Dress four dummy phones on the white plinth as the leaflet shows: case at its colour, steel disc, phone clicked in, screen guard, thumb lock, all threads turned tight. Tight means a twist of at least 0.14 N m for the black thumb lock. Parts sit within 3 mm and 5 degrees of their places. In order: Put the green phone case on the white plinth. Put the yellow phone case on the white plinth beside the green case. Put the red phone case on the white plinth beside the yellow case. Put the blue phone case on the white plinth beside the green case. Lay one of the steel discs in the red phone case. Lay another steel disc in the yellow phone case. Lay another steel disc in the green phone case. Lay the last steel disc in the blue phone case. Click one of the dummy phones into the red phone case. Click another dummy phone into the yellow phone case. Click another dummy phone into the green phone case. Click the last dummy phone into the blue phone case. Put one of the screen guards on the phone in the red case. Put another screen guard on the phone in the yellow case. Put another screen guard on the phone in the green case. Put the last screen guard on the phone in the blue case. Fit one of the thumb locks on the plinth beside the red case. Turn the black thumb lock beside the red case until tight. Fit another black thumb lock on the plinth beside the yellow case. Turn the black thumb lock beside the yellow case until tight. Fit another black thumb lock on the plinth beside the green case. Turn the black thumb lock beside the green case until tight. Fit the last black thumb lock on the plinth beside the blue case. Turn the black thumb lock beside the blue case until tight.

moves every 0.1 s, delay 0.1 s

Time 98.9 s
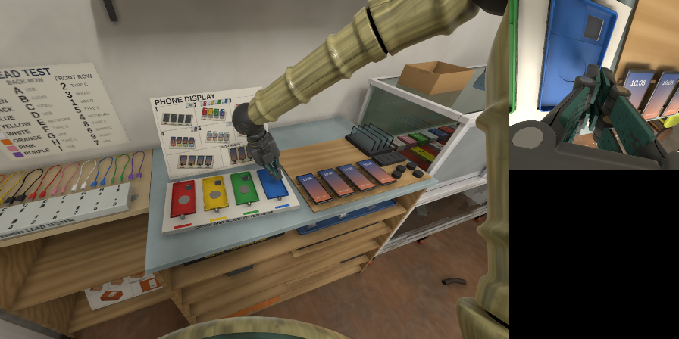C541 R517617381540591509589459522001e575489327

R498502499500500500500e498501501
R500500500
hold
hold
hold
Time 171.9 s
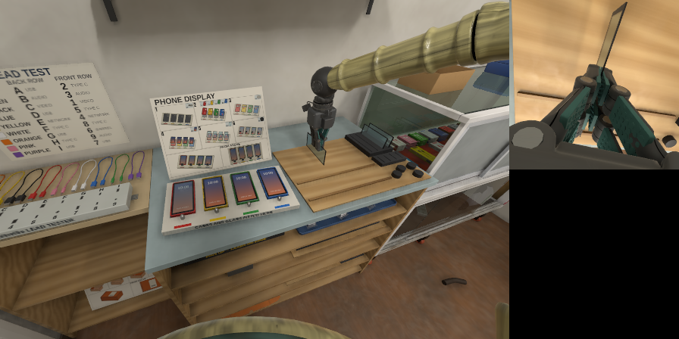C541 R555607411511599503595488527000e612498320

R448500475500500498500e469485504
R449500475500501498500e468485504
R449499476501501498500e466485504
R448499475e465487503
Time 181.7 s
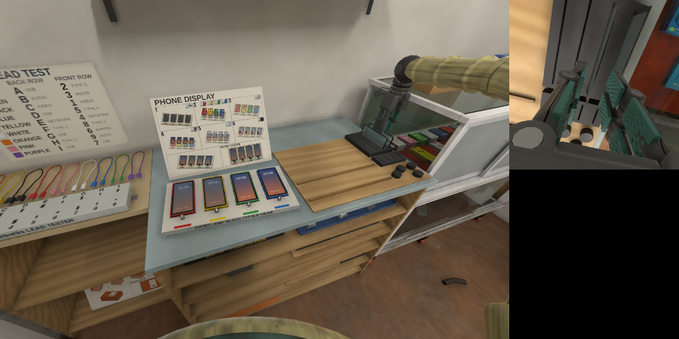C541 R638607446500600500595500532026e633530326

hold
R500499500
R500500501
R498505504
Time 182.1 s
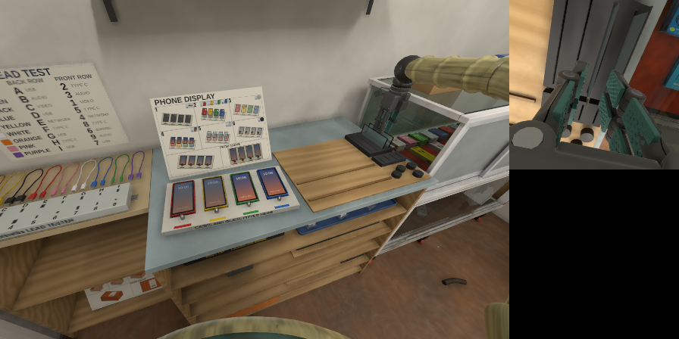C541 R638607446500600500595500532026e633530326

R497511507
R497517508
R498518506
R499515503
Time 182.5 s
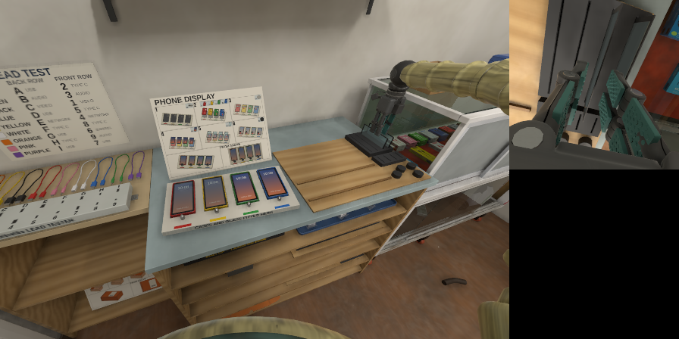C541 R637613449500600500595500532026e631534330

R499512501
R499506500
hold
hold
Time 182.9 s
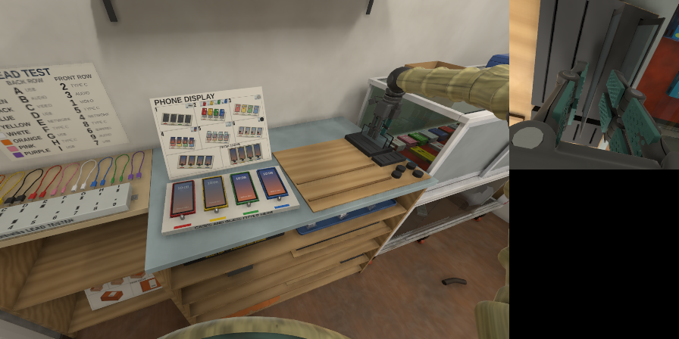C541 R637617449500600500595500532026e631536331

hold
hold
R499500500500500500474
hold
hold
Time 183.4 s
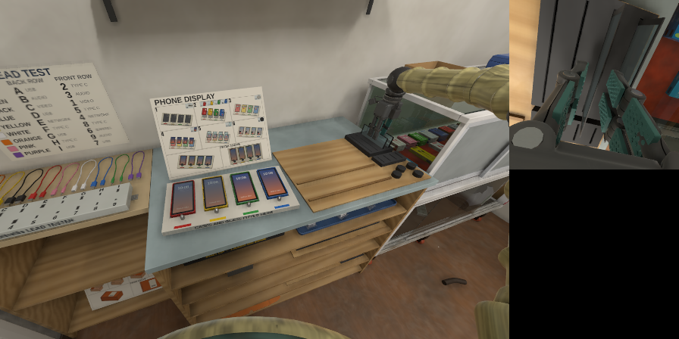C541 R637617449500600500595500532014e631536331

hold
hold
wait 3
R500489499
R498479498
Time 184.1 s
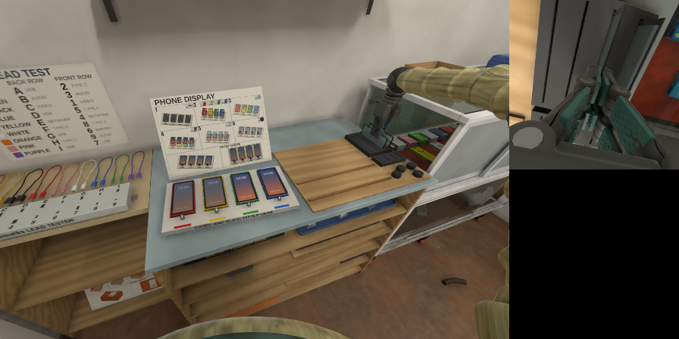C541 R637617449500600500595500532000e631535330

R488476493e503487492
R475481487500500499500
R462488481500500498500
R452493476500501497500
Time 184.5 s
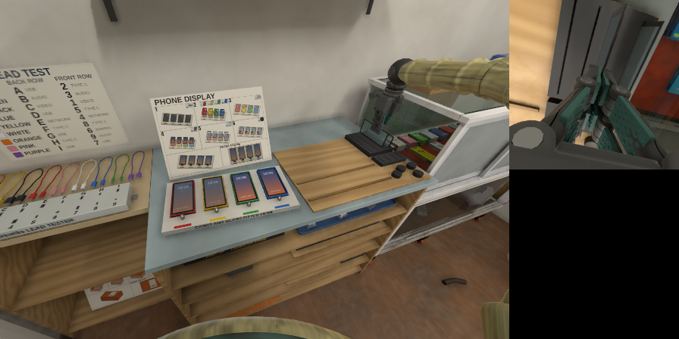C541 R630608446501600501595499531000e632526325

R447497473501501497500e502474484
R447498473501501498500e500478486
R448500473500501499500e496479489
R448500473500501499500e492479493
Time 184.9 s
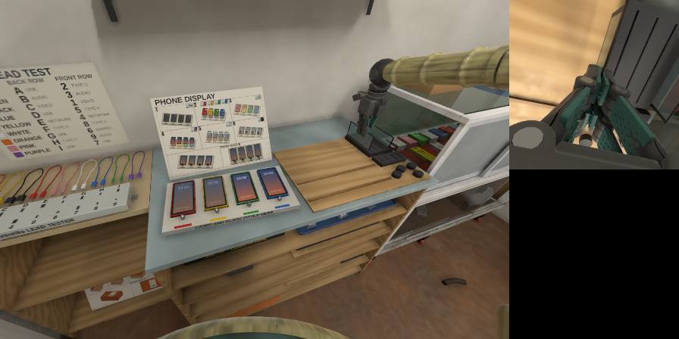C541 R608607434506600503595494530000e631515319

R447499473500501498500e489479495
R447499472500501498500e485480497
R447499473500501498500e483480498
R447500473500501498500e481481500
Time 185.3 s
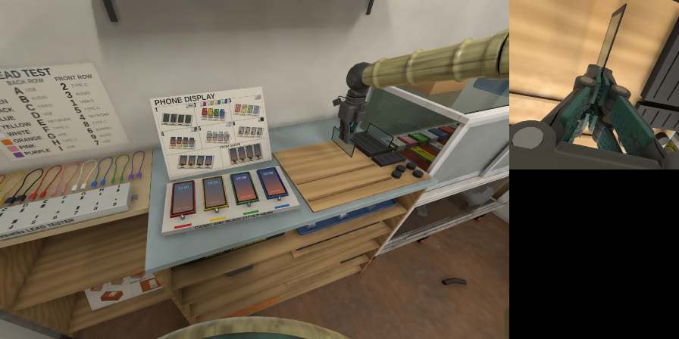C541 R586607422509600503595490529000e626506317

R447500473500501498500e478481501
R447500473500501498500e476482502
R447499474500500498500e474482503
R447499474500500498500e471482503
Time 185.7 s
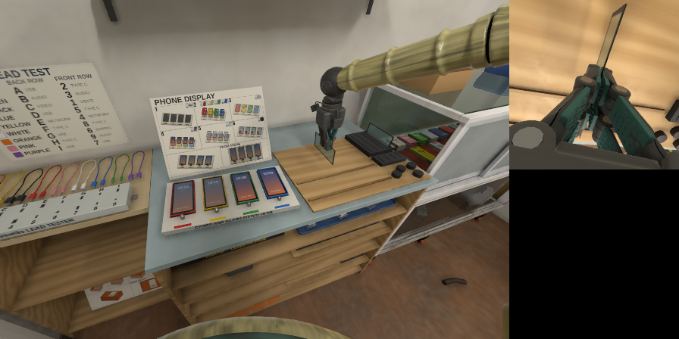C541 R563607411513599504595487527000e615497318

R448499474500501498500e469483503
R448500473500501498500e467483504
R447500473500501498500e466484504
R447500473501501498500e464485504
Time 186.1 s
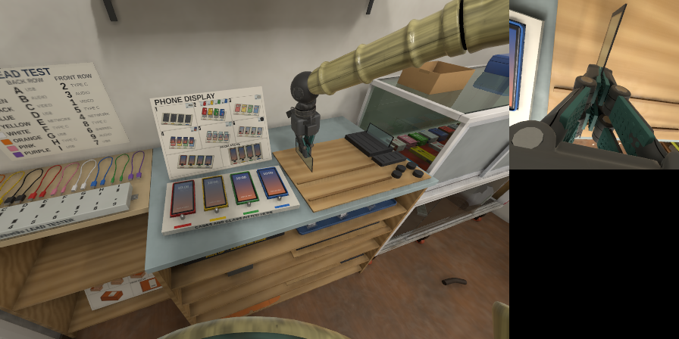C541 R541607399516599504595483526000e600490319

R448500473501501498500e462486503
R448499473500501498500e461487502
R448500473500501498500e459489502
R449500474500501498500e459491502
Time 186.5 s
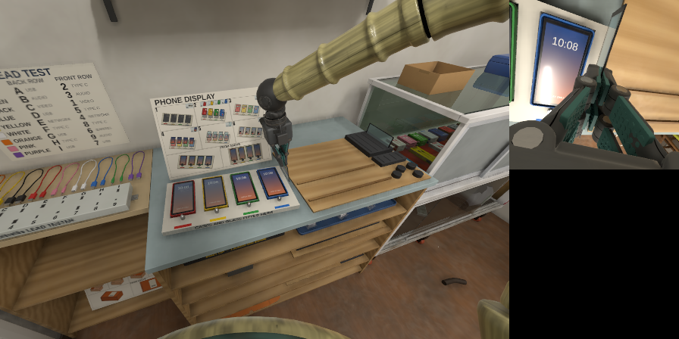C541 R518607387520598505595479525000e583484320

R452502475500501498500e460493502
R456504477e462495502
R468506483500500499500e471498503
R480507490e481500503
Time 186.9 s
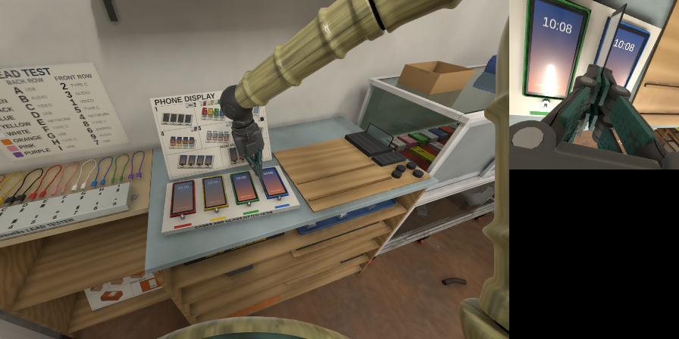C541 R498608377523597506594476523000e567481321

R490505495500500500500e491501502
Re498501501
hold
hold
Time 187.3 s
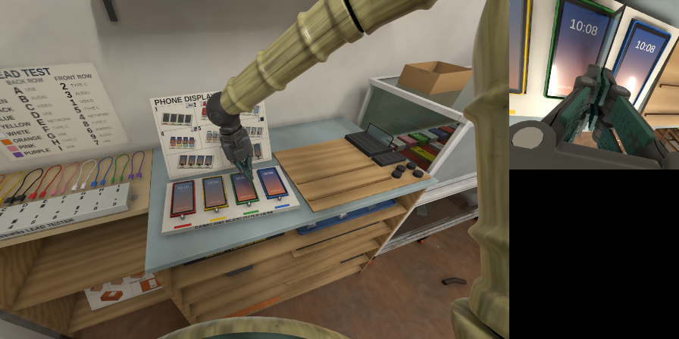C541 R494610375524597506594476523000e564482322

hold
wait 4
R501500500
hold
hold
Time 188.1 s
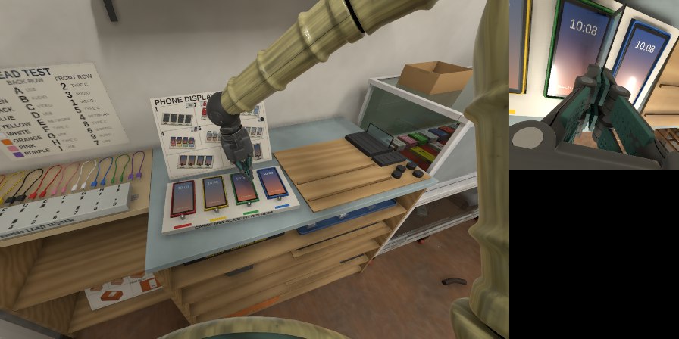C541 R495610375524597506594476523000e564482322

hold
R500504501
R501507502
R502508501
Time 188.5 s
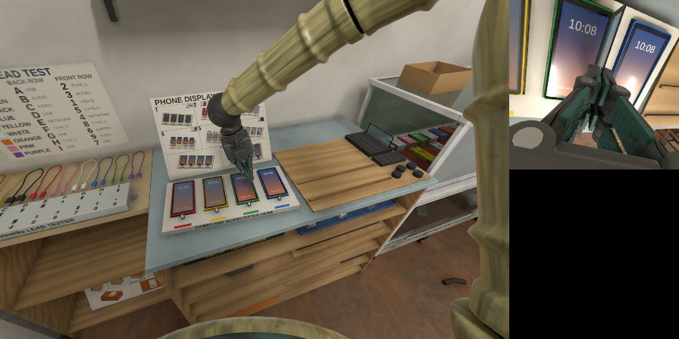C541 R495612376524597506594476524000e564482322

R502506500
hold
R500501500500500500540
R500500500500500500540
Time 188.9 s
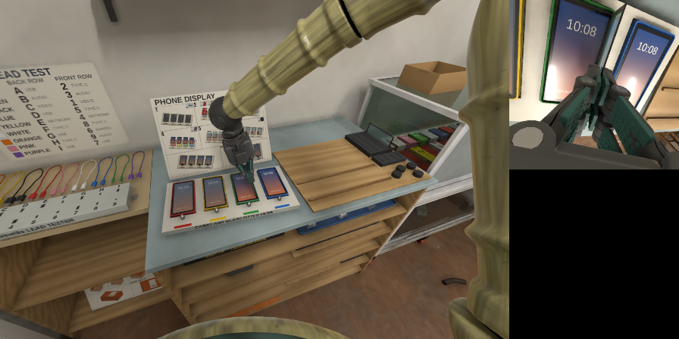C541 R496613376524597506594476523004e564483323

R500500500500500500540
R500500500500500500540
R500500500500500500524
hold
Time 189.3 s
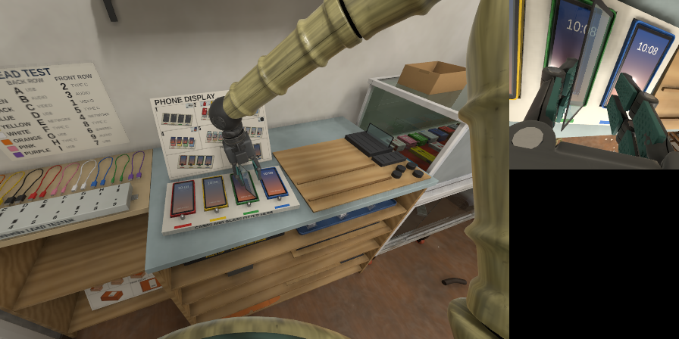C541 R496613376524597506594476524067e564483323

hold
hold
R499500500
R495505499
R491511498
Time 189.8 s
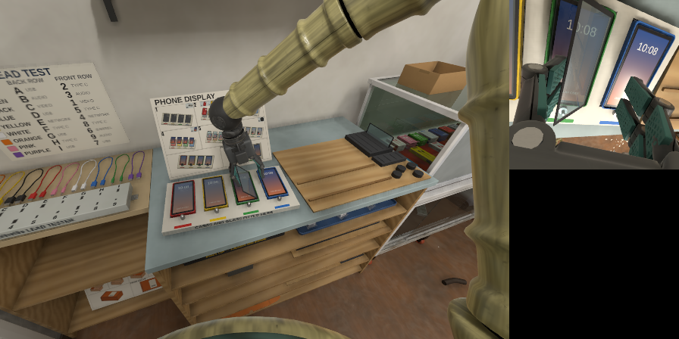C541 R495614376523597506594476523070e563483323

R490514497e490507507
R491514498e491507507
R494511498e492505505
R494508499e493503504
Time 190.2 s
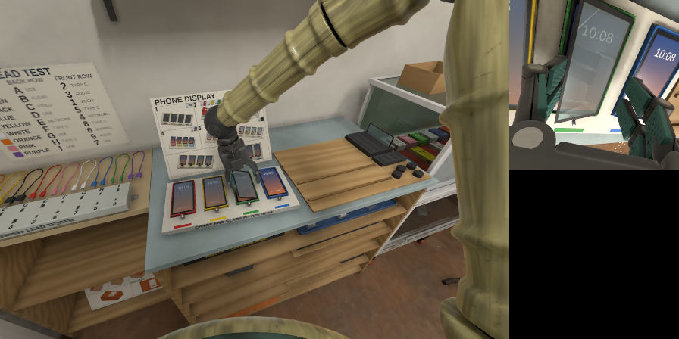C541 R491620375524597505594476523070e558486326

R491504498e493502502
R489501497e492501501
R493500497e495500500
R497499499e499500500
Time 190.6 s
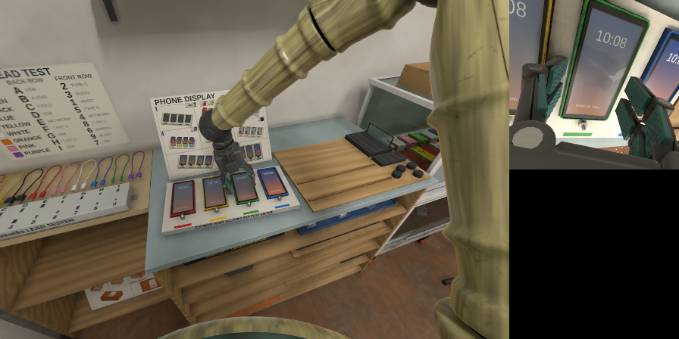C541 R488621374524597506594476523070e555487327

hold
R500500500
R500498500
R502488501
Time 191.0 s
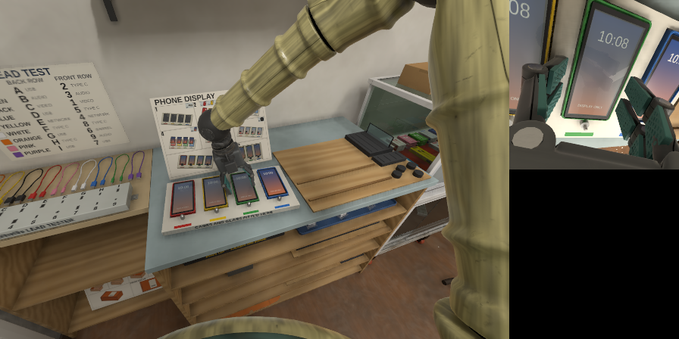C541 R488621374524597505594476524070e555486327

R506477503
R517467507500500501500e527489488
R529463513500500502500e540490487
R542473520500500502500e546495490
